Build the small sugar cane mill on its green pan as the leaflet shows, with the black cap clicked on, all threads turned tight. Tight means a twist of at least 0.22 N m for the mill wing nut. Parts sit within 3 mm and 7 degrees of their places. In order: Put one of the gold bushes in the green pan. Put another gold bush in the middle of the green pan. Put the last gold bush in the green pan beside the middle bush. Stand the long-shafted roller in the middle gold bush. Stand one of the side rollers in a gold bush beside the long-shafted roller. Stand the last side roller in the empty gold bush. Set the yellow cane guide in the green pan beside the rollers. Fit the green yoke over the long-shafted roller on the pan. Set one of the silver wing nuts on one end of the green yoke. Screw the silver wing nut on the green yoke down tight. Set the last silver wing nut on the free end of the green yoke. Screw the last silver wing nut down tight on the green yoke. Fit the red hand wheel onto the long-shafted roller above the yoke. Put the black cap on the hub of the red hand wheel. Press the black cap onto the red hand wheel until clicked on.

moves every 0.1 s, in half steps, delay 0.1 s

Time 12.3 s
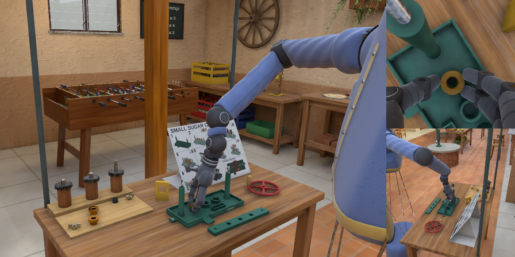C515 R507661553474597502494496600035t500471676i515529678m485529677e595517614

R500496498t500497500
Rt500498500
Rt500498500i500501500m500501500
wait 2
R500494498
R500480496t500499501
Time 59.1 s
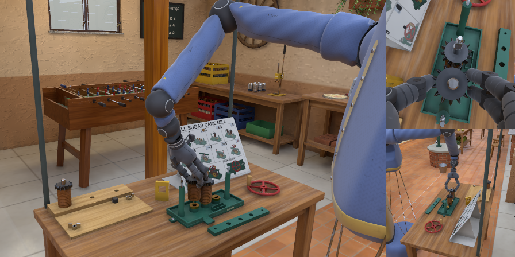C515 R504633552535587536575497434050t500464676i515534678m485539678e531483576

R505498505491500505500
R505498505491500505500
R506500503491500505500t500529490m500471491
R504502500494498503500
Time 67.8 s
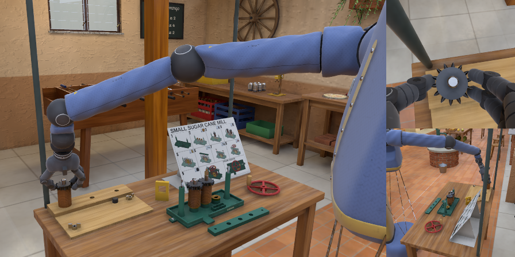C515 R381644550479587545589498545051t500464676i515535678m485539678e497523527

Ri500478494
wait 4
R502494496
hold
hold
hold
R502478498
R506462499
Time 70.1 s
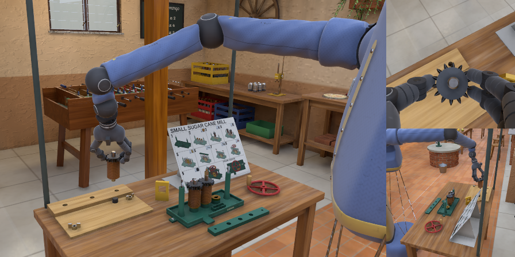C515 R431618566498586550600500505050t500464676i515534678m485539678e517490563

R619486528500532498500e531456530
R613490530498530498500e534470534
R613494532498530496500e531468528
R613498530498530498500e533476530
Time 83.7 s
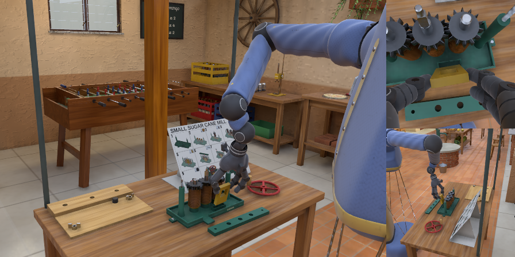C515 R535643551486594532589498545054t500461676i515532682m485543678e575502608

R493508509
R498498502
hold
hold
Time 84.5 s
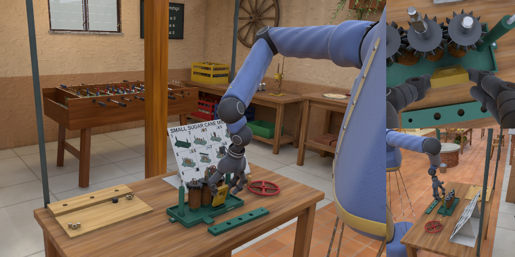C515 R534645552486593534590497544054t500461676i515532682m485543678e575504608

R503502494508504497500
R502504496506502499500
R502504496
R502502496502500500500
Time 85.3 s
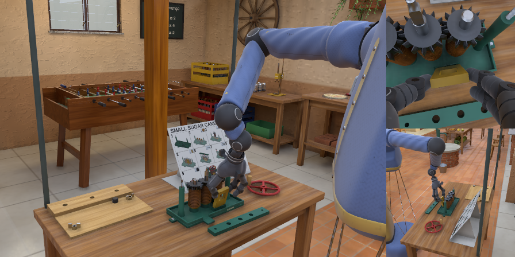C515 R535646551488592538591494542054t500461676i515532682m485543678e566506604

R494498497495500493500
R492496503491500493500
R493496505489500493500
R495498505487500492500
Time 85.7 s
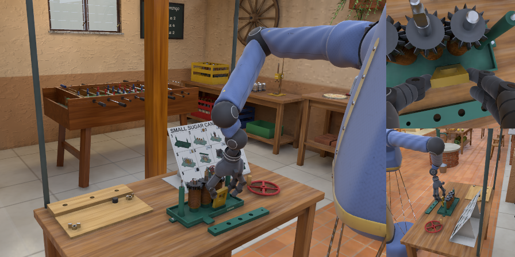C515 R533647552493594533590492542054t500462676i515533682m485543678e571505606

R495498505485500492500
R495498507485500494500
R497500508484498496500e571510529
R499502510484498498500
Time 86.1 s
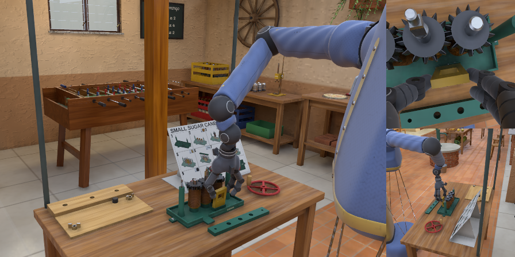C515 R533647554498598522590492544054t500462676i515533682m485543678e581505610

R501500510484500498500
R499500510486500498500e568520520
R499502508488500499500
R499502506490500499500
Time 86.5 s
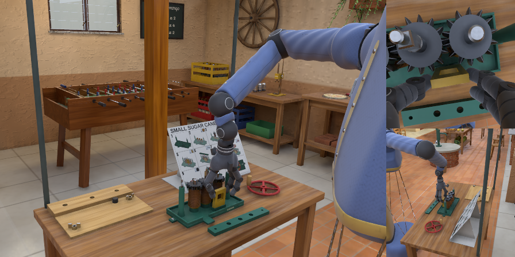C515 R532648556500599513589495544054t500462676i515533682m485543678e593508614

R500498502492500501500
R500498500
R502498498500500500500
hold
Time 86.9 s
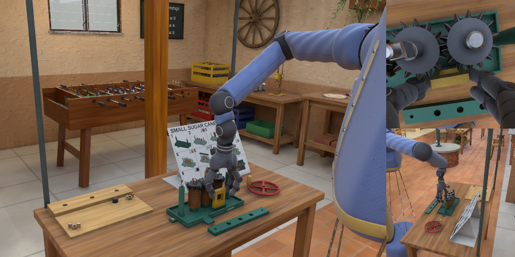C515 R532648556500599510589496545054t500462676i515533682m485543678e596508615

hold
Rt500510498i500483496
R502498498t500505499i500492498
Rt500499500i500501500
Rt500498500i500502500m500502500
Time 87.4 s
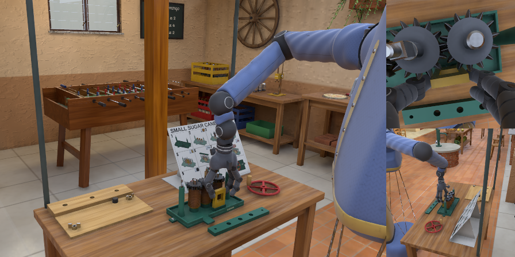C515 R532649556500599510589496545055t500461676i515534682m485543678e596508615

Rt500497500i500503500m500504500
Rt500497500i500504500m500505500
Rt500495500i500506498
Rt500497500i500510497m500501500
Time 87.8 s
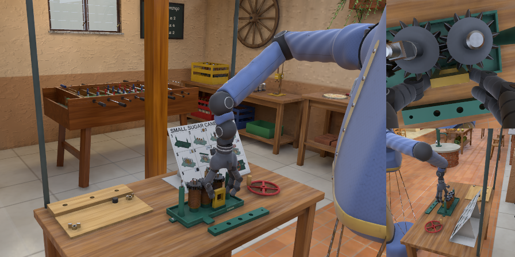C515 R532649556500599510589496545063t500457676i515538682m485547678e596508615

Rt500499500i500506497m500497500
Rt500501500i500503498m500495500
Ri500499499m500494500
Rm500496500
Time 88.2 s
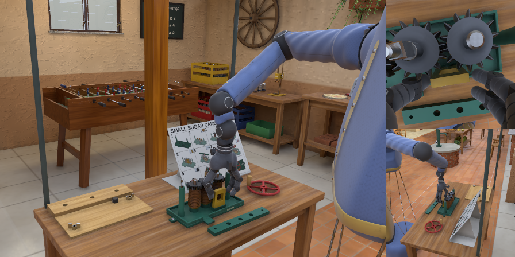C515 R532649556500599510589496545065t500456676i515543679m485544678e596508615

hold
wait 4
R500488496
R501474494
R507458489500504500500i500499499
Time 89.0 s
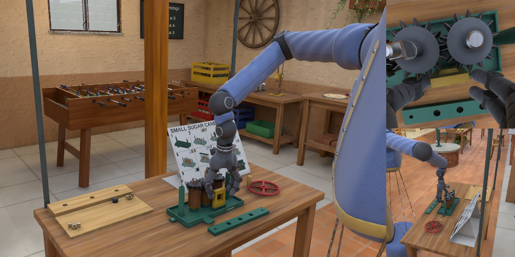C515 R532647556500599510589496544063t500457676i515543679m485542678e596507615

R514450482500510500500
R521460476498522500500i500499500
R523480473498538500500
R523496475496550500500e504502502
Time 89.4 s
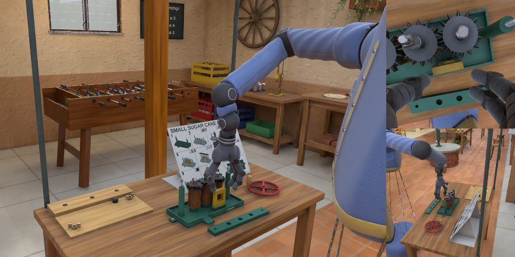C515 R535639553501600509594496534063t500457676i515542678m485542678e598505615

R523504477496552502500e510504503
R523508477496552502500
R525510477496552502500
R523510477496552502500
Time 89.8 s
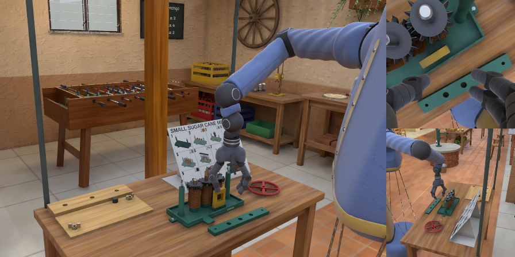C515 R540641548503600506600497497063t500457676i515541678m485542678e599506615

R525512479498552504500
R523512479498552504500e520510504
R521514478498552504500
R521516478498552504500
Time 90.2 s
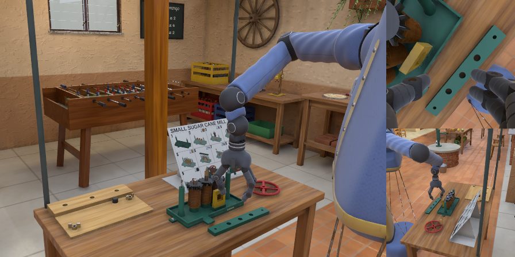C515 R544644544502600503592499460063t500457676i515541678m485542678e602509616

R521518478498552504500
R518518482498548504500
R518516484498542504500
R514514488500534504500
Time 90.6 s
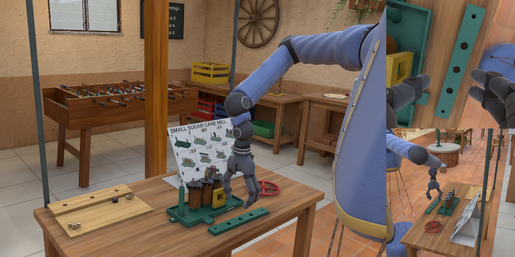C515 R548648540501600501571500430063t500457676i515541678m485542678e605513616

R511514489500524502500
R505508493500512500500e504504500
R502502496500504500500e504496500
hold
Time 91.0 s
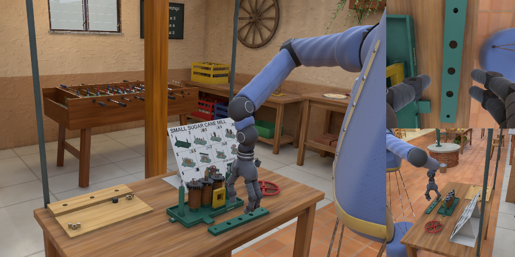C515 R550651539500600501560501420063t500457676i515541678m485542678e604514616

R502498496
Ri500499500
R502506498t500505500i500495500m500495500
R502520498
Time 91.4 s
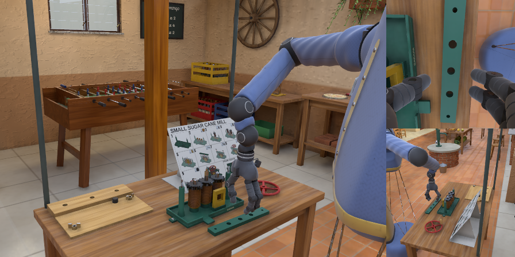C515 R550651539500600501560501420061t500457676i515540678m485541678e604515616

R502538496i500495500m500495500
R502552496t500503500
R502552498t500511498i500491498m500491498
R500542498t500504499i500496499m500497499
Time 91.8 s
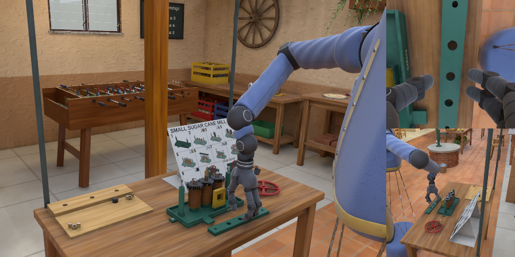C515 R550661539500600501560501420049t500464676i515535678m485535678e602520615

R500528498t500499500i500501500m500500501
R500518498i500504501m500503501
R502510498t500497501
R502506498m500502501
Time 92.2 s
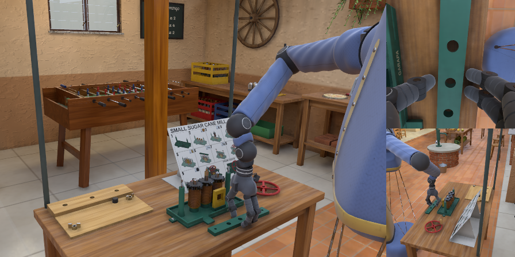C515 R550666539500600500560500420048t500463676i515533677m485534677e602523615

Ri500503501
R500506498i500504501m500503501
Ri500502501m500502501e500500502
Rt500508500i500493501m500493501
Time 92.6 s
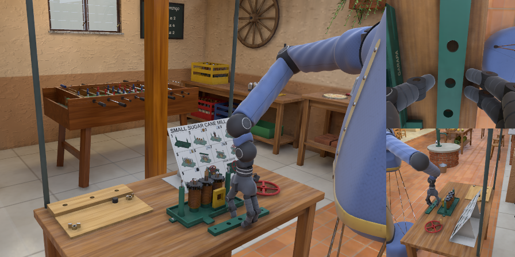C515 R550666539500600500560500420047t500464676i515533677m485534677e602522615

Rt500511500i500490501m500490501
Rt500511501i500489501m500489501
R500508500502502502500t500499500i500489500m500488500
Rt500507497i500496498m500497498
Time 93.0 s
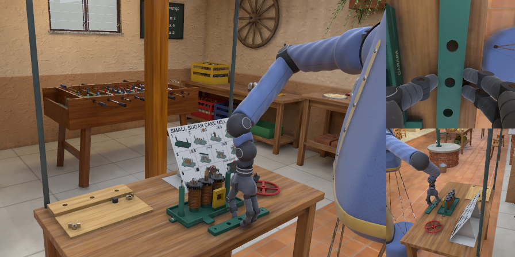C515 R550665539500600500560500420037t500468677i515527679m485527679e602522615

Rt500519492i500488495m500488495
Rt500532487i500480492m500480492
Rt500531487i500478492m500478492
Rt500530488i500477492m500477492
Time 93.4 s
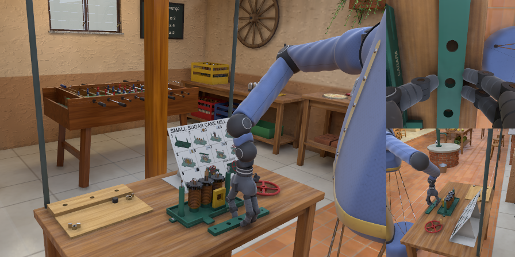C515 R550666539500600500560500420034t500471675i515527677m485527677e602522615

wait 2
R500490500
R500474500
R493446505
R485420510e523454509
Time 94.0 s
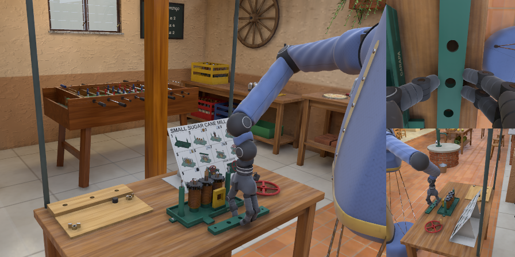C515 R550662540500600500560500420034t500471675i515527677m485527677e604521616

R476402517500498500500e523444507
R471386525
R464384528500496500500
R458388529
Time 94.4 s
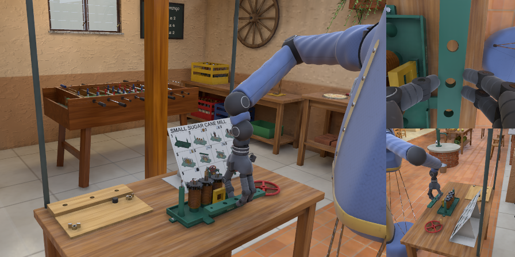C515 R544642545499600500561500421034t500471675i515527677m485527677e609509617

R452398533e508454501
R441404537502498498500e500450500
R431418542e492458499
R426434546500498500500e488466497
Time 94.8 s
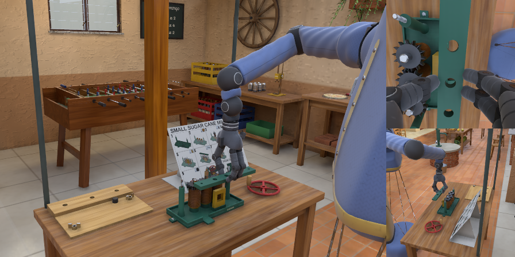C515 R530622554500600500562500422034t500471675i515527677m485527677e609500617

R430456544500498500500
R443474540
R456488529
R470494517
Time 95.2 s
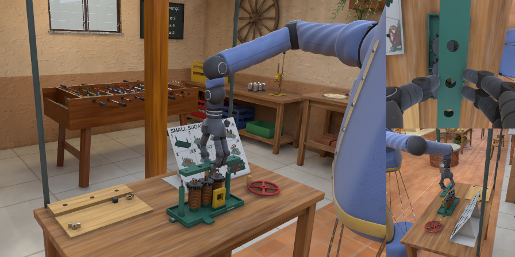C515 R520619562500600499563499422034t500471675i515527677m485527677e604497616

R487498505
hold
hold
hold
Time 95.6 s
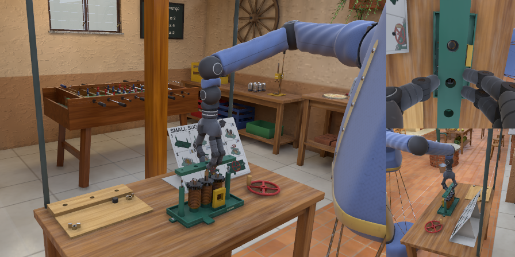C515 R518620563500600500563500422034t500471675i515527677m485527677e603497616

R500492498
R500496498
R500500496500498500500
R502502496
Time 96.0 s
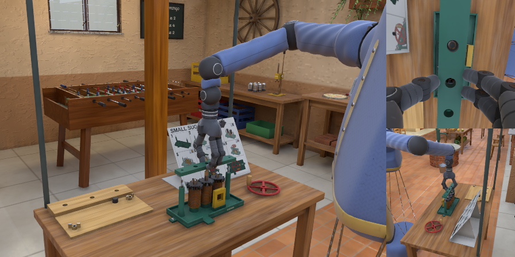C515 R518621563500600500563500423034t500471675i515527677m485527677e603498616

R502502496
R502502496
R500502496
R500502496498500500500
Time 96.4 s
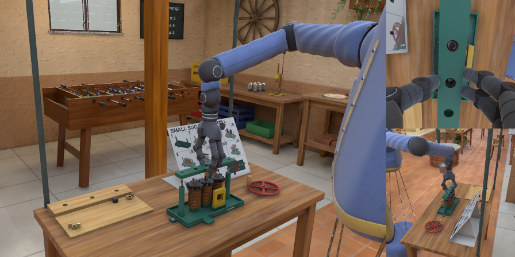C515 R518623563500600500564500423034t500471675i515527677m485527677e602499616

R500502496
R500502498500500500500
R502502498
R502502496e500498500
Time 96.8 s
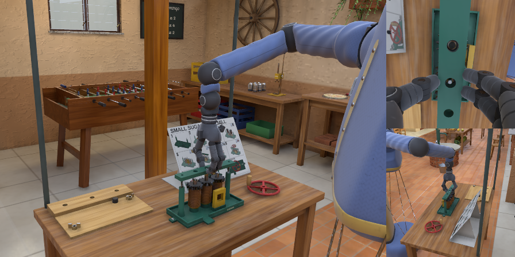C515 R518626563500600499564499423034t500471675i515527677m485527677e602500616

R502502496
R500502496
R500502496
R500502498
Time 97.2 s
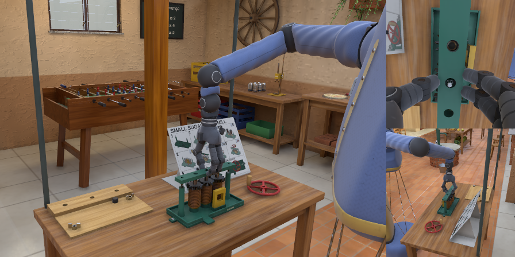C515 R518628563501600499564499423034t500471675i515527677m485527677e601500616

R502502498
R502502498
R502502496
R500502496
